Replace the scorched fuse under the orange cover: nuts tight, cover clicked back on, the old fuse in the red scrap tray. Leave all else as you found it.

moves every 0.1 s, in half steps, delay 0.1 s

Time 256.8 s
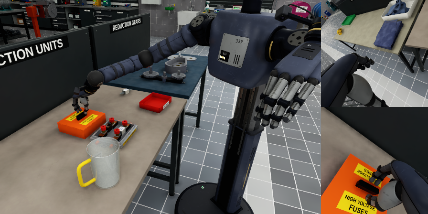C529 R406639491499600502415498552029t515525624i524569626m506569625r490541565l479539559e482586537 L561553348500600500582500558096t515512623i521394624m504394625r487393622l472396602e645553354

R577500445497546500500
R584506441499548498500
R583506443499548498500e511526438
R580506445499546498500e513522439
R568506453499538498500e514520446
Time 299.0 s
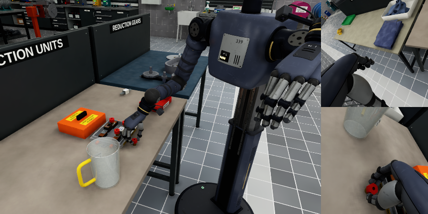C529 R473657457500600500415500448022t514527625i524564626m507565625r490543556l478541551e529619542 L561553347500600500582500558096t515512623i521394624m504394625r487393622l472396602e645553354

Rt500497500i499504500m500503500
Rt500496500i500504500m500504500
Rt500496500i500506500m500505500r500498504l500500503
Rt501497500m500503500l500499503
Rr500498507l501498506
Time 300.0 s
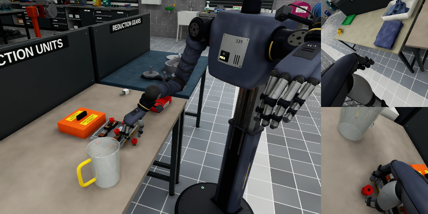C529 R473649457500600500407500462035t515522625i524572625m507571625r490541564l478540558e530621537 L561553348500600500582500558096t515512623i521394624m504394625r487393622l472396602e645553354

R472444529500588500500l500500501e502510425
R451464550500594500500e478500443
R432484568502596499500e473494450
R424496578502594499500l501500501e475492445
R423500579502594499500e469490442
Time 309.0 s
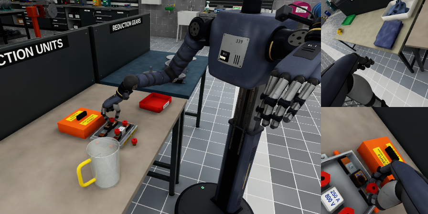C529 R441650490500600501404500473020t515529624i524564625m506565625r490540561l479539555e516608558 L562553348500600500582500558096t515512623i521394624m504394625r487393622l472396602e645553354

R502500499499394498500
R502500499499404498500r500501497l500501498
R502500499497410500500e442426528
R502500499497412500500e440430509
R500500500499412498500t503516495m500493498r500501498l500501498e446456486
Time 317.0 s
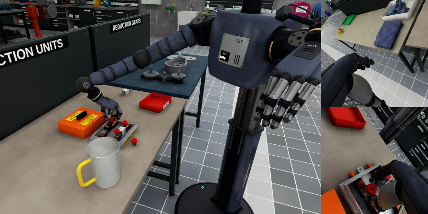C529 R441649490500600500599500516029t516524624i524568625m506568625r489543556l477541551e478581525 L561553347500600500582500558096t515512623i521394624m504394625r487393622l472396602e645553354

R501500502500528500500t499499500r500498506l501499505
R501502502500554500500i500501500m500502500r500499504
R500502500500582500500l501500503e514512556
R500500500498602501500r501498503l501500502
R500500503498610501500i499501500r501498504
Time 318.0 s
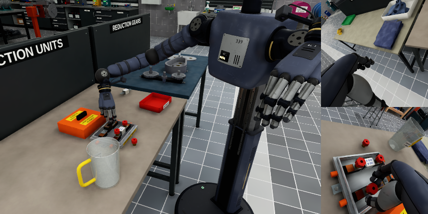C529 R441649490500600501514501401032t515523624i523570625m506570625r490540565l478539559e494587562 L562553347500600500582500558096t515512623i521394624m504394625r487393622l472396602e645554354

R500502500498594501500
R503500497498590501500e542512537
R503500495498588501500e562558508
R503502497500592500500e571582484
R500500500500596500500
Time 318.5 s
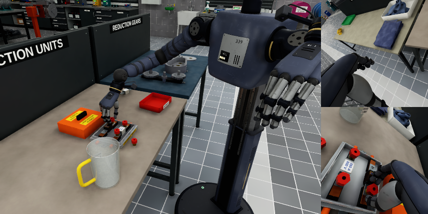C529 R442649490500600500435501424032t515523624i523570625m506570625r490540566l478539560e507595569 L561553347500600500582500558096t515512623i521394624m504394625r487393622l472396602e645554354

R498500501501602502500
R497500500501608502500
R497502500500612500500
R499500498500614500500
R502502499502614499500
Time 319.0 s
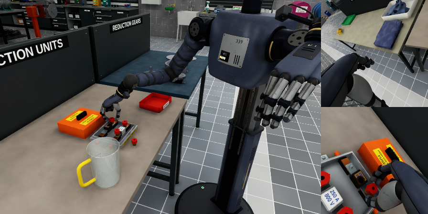C529 R441649490500600499400500501032t515523624i523570625m506570625r490540566l478539560e518611554 L562553347500600500582500558096t515512623i521394624m504394625r487393622l472396602e645554354

R503502497502614499500
R502502496503612497500
R502500496503608497500t500505500i500496500m500496500e470494381
R502500496502590499500i500495500m500495500
R503500497502562499500t500505500i500495500
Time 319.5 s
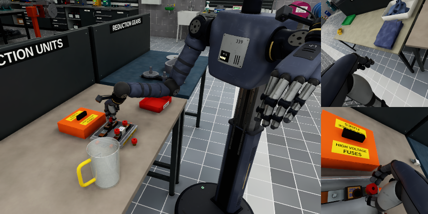C529 R441649490499600500454500589026t515526625i523567625m506567625r490540566l478539560e516617517 L561553347500600500582500558096t515512623i521394624m504394625r487393622l472396602e645554354

R503500497502512499500t500500499i500495500m500495500
R502500499502464499500t500499500i500495500m500495500e504504539
R501500502502424499500t501504499i500498499m500498499
R500500500499400498500t501511498i499496498m500496498r500500498l501500498
R502500499499390498500t501518496i499493498m500494497r500500497e516494623
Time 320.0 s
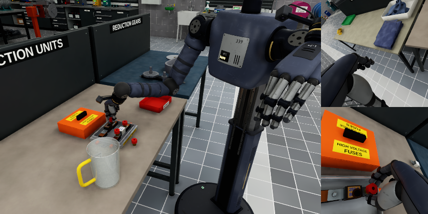C529 R441649490500600500425500566022t515528624i524565625m506564625r490540566l478539559e518618528 L561553347500600500582500558096t515512623i521394624m504394625r487393622l472396602e645553354

R502500499500388500500t501517495i499492498l501501497
R500500500500388500500i499491497m500492497r500500497
R500500500500388500500t501516495r500500497l501500498
R502500499499388498500l500500498e468426614
R502500499499390498500i499491498r500500497l500500498
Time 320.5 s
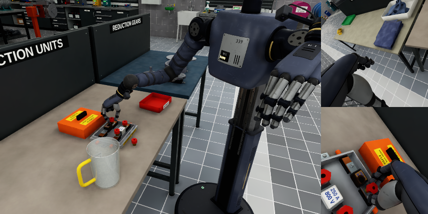C529 R441649490500600502402500478020t515530624i524564625m506564625r490540562l479540556e517611554 L562553348500600500582500558096t515512623i521394624m504394625r487393622l472396602e645553354

R502500499499398498500
R502500499499406498500r500501497l500501498
R503500497499410498500e444430521
R502500499499412498500e442438502
R500500500499412498500r500501498l500501498
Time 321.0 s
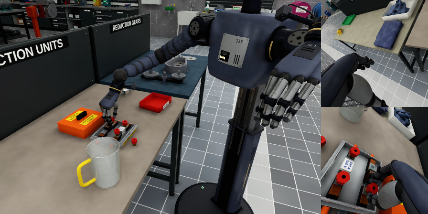C529 R441649490499600502464501407020t514529624i524564625m506564625r490541558l478541553e500586570 L561553347500600500582500558096t515512623i521394624m504394625r487393622l472396602e645553354

R500500500499406498500
R502498499499400498500
R502498499499394498500t502517495r500501499
R502500499499390498500
R502500499500388500500
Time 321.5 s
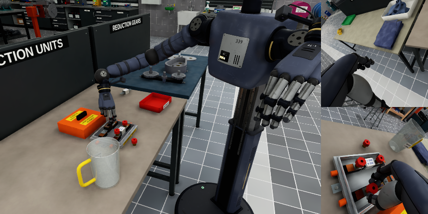C529 R441649490500600500553500415020t514529624i524564625m506564625r490542556l478542551e488587552 L561553347500600500582500558096t515512623i521394624m504394625r487393622l472396602e645553354

R502498499501388502500
R503498500501388502500
R503498500503388500500
R503498500503406500500
R503498500503430500500t502515496i499493498m500494498r500501500
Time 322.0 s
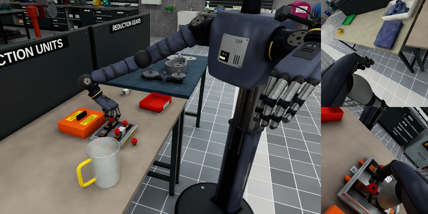C529 R441649490500600500600500497020t515529624i524564625m506563625r490542556l478542551e479582528 L561553347500600500582500558096t515512623i521394624m504394625r487393622l472396602e645553354

R503498500501458502500t500506498i499497499m500498499
Rt499500500i500501500m500501500r500499500
R501498502t499498500i500502500m500502500r500499500
R501498502500500500500t499498500i500503500m500503500
Rt500497500i500504500m500504500
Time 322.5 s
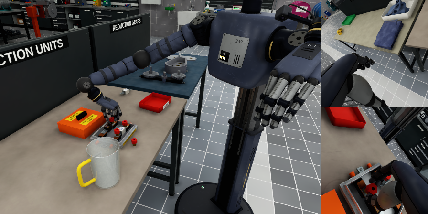C529 R441649490500600500599500515025t515525625i524566625m506565625r490542556l478542551e478582525 L561553347500600500582500558096t515512623i521394624m504394625r487393622l472396602e645553354

Rt500497500i500504500m500504500
hold
Rt500499500i500502500r500500503l501498502
R498500501500518500500m500501500r500499503l500499503
R500500500500542500500r500499507l501498505e501500523
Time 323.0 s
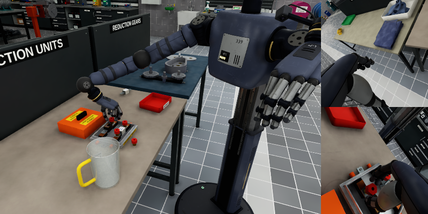C529 R441649490500600500599500511032t515523625i524570625m506569625r490541558l478540553e478582526 L561553347500600500582500558096t515512623i521394624m504394625r487393622l472396602e645553354

R500500500500572500500l500500504
R501500502500596500500t500501500l500500502
R500500503500608500500r500500502l500500502
R500500503498612501500r500500502
R501500502498612501500e549514610
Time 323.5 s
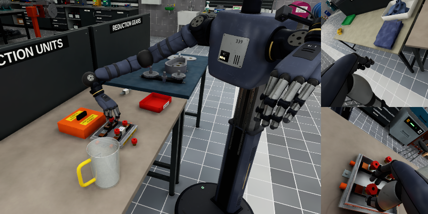C529 R441649490500600501574501432032t515524625i524570625m506570625r490541564l478540558e485586545 L561553347500600500582500558096t515512623i521394624m504394625r487393622l472396602e645554354

R500498500498612501500r500500502l500500501
R502498499498610501500
R502500499498606501500
R502500499498598501500l501499501
R502500499498590501500e537496547
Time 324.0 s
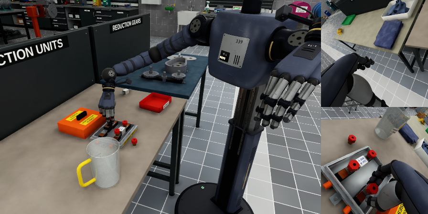C529 R441649490500600502484502401032t515524625i524570625m506570625r490541566l478540559e497585568 L562553347500600500582500558096t515512623i521394624m504394625r487393622l472396602e645554354

R502500496498586501500e551534522
R502500496498588501500e566572494
R500500500498592501500
R498500501500600500500e560584454
R497500500500606500500
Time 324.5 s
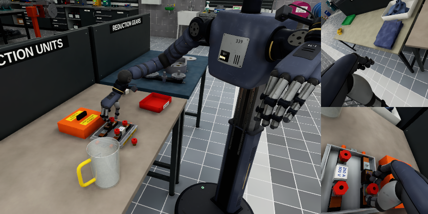C529 R441649490500600500416500445032t515524625i524570625m506570625r490540566l479539559e511600566 L562553347500600500582500558096t515512623i521394624m504394625r487393622l472396602e645553354

R500502500501612502500
R499500498503614500500
R500500497502614499500
R500500497502612499500e500536371
R502502499502612499500
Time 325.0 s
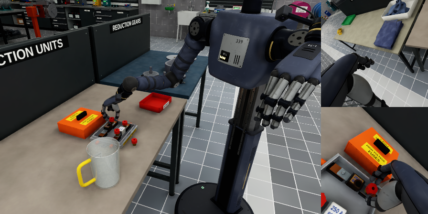C529 R441649490500600499410500543032t515524625i524570625m506570625r490540566l479539559e519617537 L562553347500600500582500558096t515512623i521394624m504394625r487393622l472396602e645553354

R502500499502612499500t500501500i500499500
R503500497503598497500t500505500i500495500m500495500
R502500496503576497500e472484418
R502500496502532499500t500505500i500495500
R502500499502484499500t501500500i500495500m500495500
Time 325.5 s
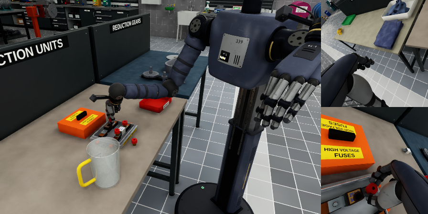C529 R441649490499600500462500593024t514527625i524566626m506566625r490540566l479539559e515616514 L561553347500600500582500558096t515512623i521394624m504394625r487393622l472396602e645553354

R501500502500440500500t501501500i500499500m501500500
R501500502500408500500t501507498i499497499m500497499r500500499
R502500499500392500500t501515496i499495498m500495498r500500497l500500498e519500621
R502500499502388499500t501519494i498492497m500493497l501500497
R500500500499388498500m500493497r500500497
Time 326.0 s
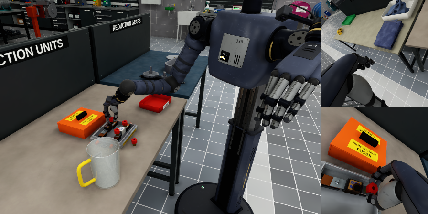C529 R441649490500600501407499538021t515529624i524565625m506565625r490540564l479539558e519617538 L562553347500600500582500558096t515512623i521394624m504394625r487393622l472396602e645553354

R500500500499388498500i499491498m500492497r500500497l501501497
R500500500499388498500i499491498e473434620
R502500499499388498500r500500497l500500498
R502500499499394498500t501516495r499500497l500500498
R502500499499402498500
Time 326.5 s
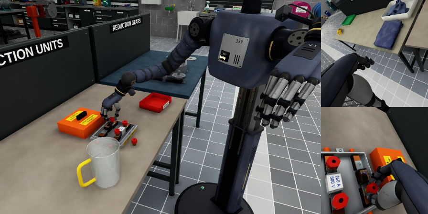C529 R441649490500600501414501448020t514530624i524564625m506565625r491540560l479540554e514604563 L561553348500600500582500558096t515512623i521394624m504394625r487393622l472396602e645553354

R502500499499408498500r500501497l500501498
R502500499499410498500e439430512
R502500499499412498500e443448491
R500500500499410498500t503517495i499493498r499501499l500501499
R500498500499402498500
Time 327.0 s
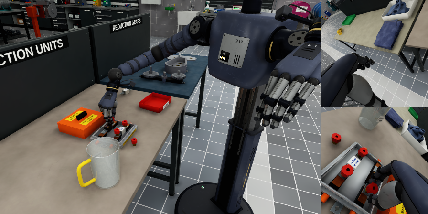C529 R441649490500600501490501401020t514529624i524564625m506564625r490541557l479541552e496585567 L562553347500600500582500558096t515512623i521394624m504394625r487393622l472396602e645554354

R502500499499396498500
R502500499499392498500r500501499l500501499
R502498499500388500500
R502500499500388500500
R502500499501388502500
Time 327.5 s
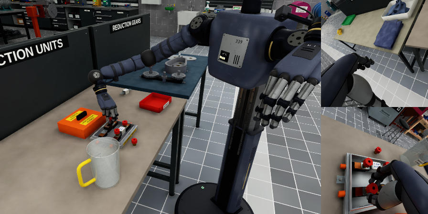C529 R441649490500600500578500437020t514529624i524564625m506564625r490542556l478542551e484586543 L561553347500600500582500558096t515512623i521394624m504394625r487393622l472396602e645554354

R502498499501388502500
R503498500503398500500
R503498500503418500500
R503498500501446502500t501510498i499496499m500496499
R503498500501474502500t500501500i500499500m500499500
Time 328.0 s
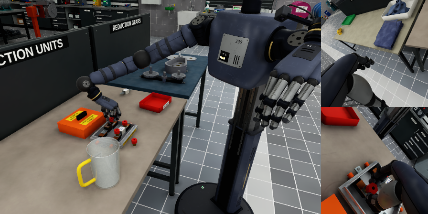C529 R441649490500600500599500512021t515528624i524564625m506564625r490542556l478542551e478582526 L561553347500600500582500558096t515512623i521394624m504394625r487393622l472396602e645554354

Rt500499500i500501500m500501500
R501498502t499498500i500503500m500503500
R500498500t499498500i500504500m500505500
Rt500498500i500504500
Rt500498499i500503500
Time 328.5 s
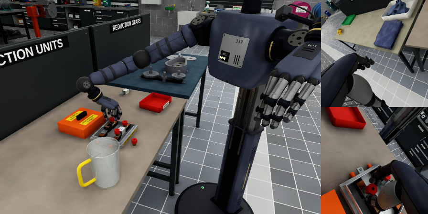C529 R441648490500600500599500516029t515525625i524568626m506568625r490542556l478542551e478582525 L561553347500600500582500558096t515512623i521394624m504394625r487393622l472396602e645554354

Ri500502500m500501500r500498502l500499501
R500500500500510500500m500501500r500498506l501498505
R500500500500532500500r500500505l500498504
R500502503500560500500t500500501r500500503l501498506e506504537
R501502502498588501500r500500502
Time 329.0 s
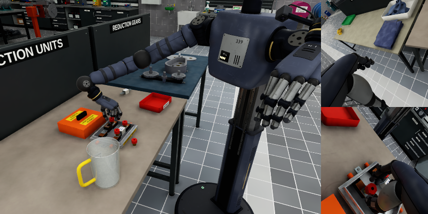C529 R441649490500600501600500493032t515523624i524570626m506570625r490541561l478540556e479582529 L561553347500600500582500558096t515512623i521394624m504394625r487393622l472396602e645554354

R500500503498606501500r500500502l501499504
R500500503499612498500r500500502
R501498502497612500500r500500502
R500498500498612501500r500500502
R500498500498610501500r500500502e553498602
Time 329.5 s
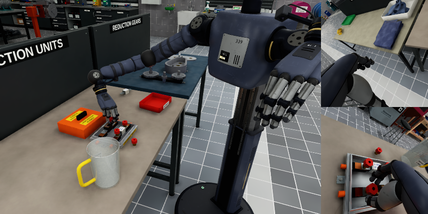C529 R441649490500600501548501412032t515523625i524570626m506570625r490541564l479539559e489587554 L561553347500600500582500558096t515512623i521394624m504394625r487393622l472396602e645554354

R502500499498606501500
R503500500498602501500r500499501
R502500499498596501500e538488557
R502500496498588501500e546520532
R502500496497586500500e562562502
